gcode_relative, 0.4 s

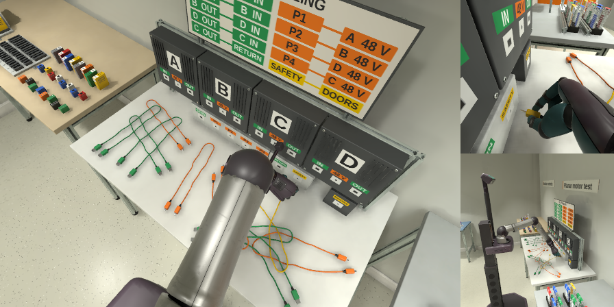R 688 37 852, 53 -10 -84, -18 -98 0, 2, tips 17 35 124, 16 58 126, 6 45 63, -10 43 56, -22 42 51. Base. Camera 157 -41 1760, 46 32 -83, 60 -80 3

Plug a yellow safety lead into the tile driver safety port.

G91 G1 X8.6 Y-0.7 Z0.1 A0.3 B0.5 C4.4 S0.5
